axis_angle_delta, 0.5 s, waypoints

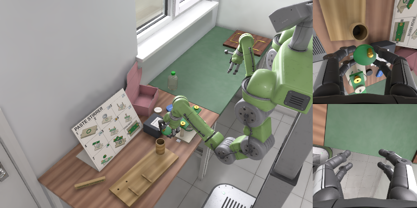R 386 -500 269, 24 -24 -94, 27 -91 30, 66, tips 19 -41 147, 18 41 147, -18 41 147, -18 -41 146. L 497 127 158, 32 -4 -95, 94 -12 32, 38, tips 19 27 145, 18 -28 145, -18 -28 145, -18 28 145. Base. Camera -28 1017 1275, 41 -62 -67, -83 -56 0

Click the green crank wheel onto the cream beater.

right position: 0.0 0.0 0.0; gripper: 6.6; thumb: 0.0 0.0 0.0; index: 0.0 0.0 0.0; middle: 0.0 0.0 0.0; ring: 0.0 0.0 0.0
left position: -1.8 -14.6 1.2; rotation: -0.04 1.00 -0.05 12.1; gripper: 2.4; thumb: -0.1 -3.3 -1.6; index: 0.1 4.8 -2.6; middle: 0.2 4.7 -2.5; ring: 0.2 -4.6 -2.5
base: 0.0 0.0 0.0
